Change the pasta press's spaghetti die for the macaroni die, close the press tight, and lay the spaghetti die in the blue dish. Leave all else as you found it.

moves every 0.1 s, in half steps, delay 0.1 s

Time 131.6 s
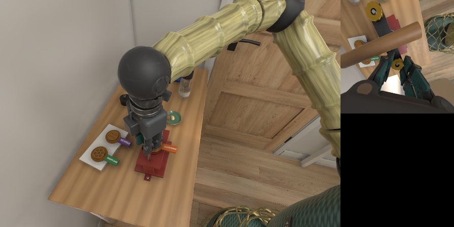C552 R494606301500600499570500428026e586547381

R501500502503392501500
R501500502503394501500
R501500502502394499500e485538511
R501500502502396499500
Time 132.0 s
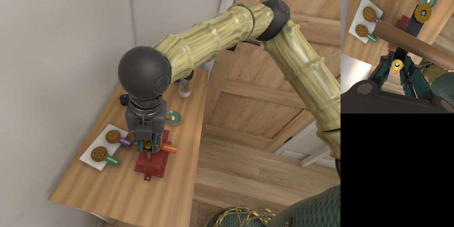C552 R494606301500600499600500502026e583555383

R501500502503398501500
R501500502503398501500
R501498502502396499500e487536506
R501498502502396499500
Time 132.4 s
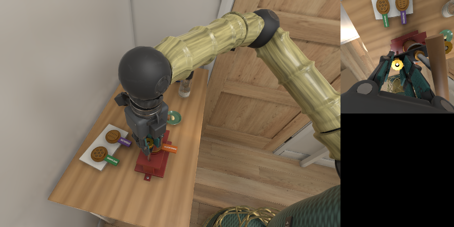C552 R494606301499600499570501572026e580563385

R501496502502396499500
R501496502502398499500
R501494502503396501500e487528501
R501494502504398500500
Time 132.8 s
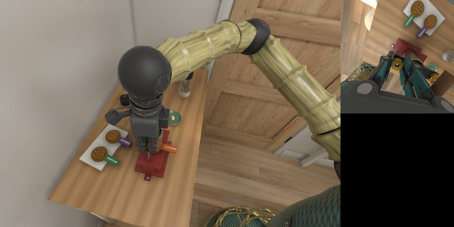C552 R494606301500600499498501600026e577570386

R501492502504404500500
R501492502503436501500
R501492502503476501500
hold
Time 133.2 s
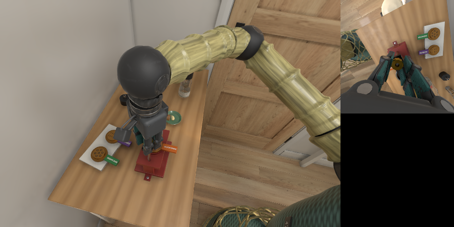C552 R494606301500600499438501578026e575575386

hold
R501496502
R501498502503500501510
R501500502503500501508
hold
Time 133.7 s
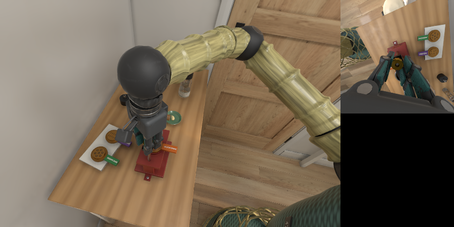C552 R494606301500600499436501577026e575576386

R501498497
R500500496500508500500
R499500498500544500500e502492499
R500500500500582500500
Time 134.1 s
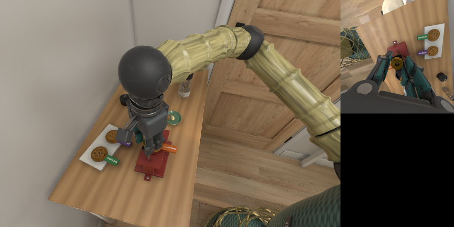C552 R495606301500600500437500577034e575575386

R501498497500600500500
R501498497501604502500e509472496
R499498498501604502500
R498500501498602501500
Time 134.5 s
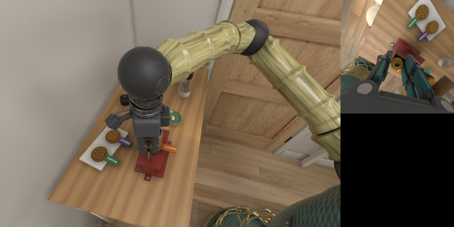C552 R495606301500600501503499600034e577570386

R500498500498602501500
R502498499498602501500e511470495
R500500500500600500500
R500500500500568500500
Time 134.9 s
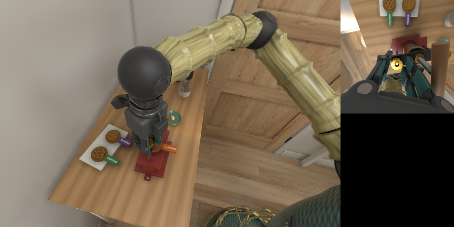C552 R495606301500600500572500569034e580563385

R500498500500526500466
R500498500
hold
hold
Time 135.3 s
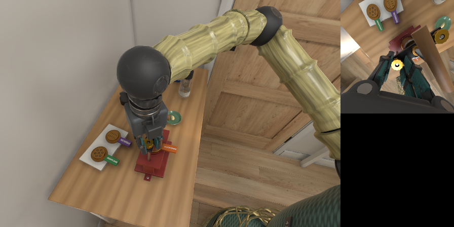C552 R494606301500600500590500544027e581559384

R502500499500496500500
R502500499500464500500
R502500499500422500500
R503500501500400500500e488538507
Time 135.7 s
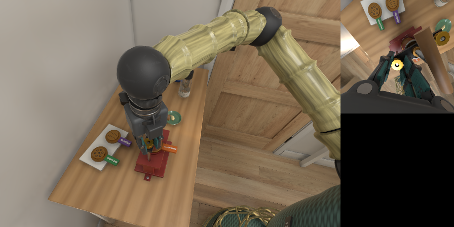C552 R494606301500600500584500554026e580560384

R503498501502396499500
R503496501502394499500
R503496501501394497500
R503494501501396497500e486532502
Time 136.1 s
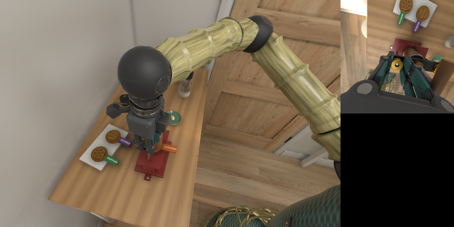C552 R494606301499600500524500597026e578568386

R503492501502398499500
R503492501502428499500
hold
hold
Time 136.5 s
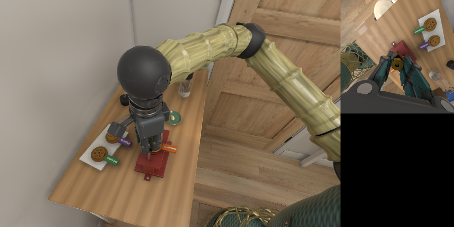C552 R494606301500600500461500592026e576573386

R503492501500498500500
hold
hold
R503496501
